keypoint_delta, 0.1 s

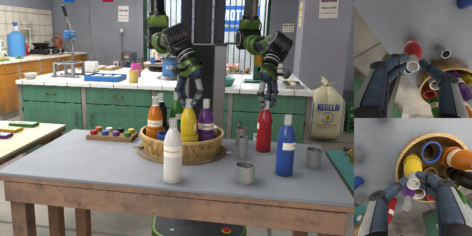R 46 237 1280, -1 100 1, -78 -1 62, 13, tips 0 -17 144, 12 13 146, -12 13 146. L 346 259 1386, 0 100 0, -68 0 -74, 20, tips 0 21 145, 12 -16 147, -12 -16 147. Base. Camera 1210, 0 23 97, 100 -1 0

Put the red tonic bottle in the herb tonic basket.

R500507501489499507510499490t500514495i500488495m500489496 L500500500503500503497500497t500500500i500505500m500500500 B500500500
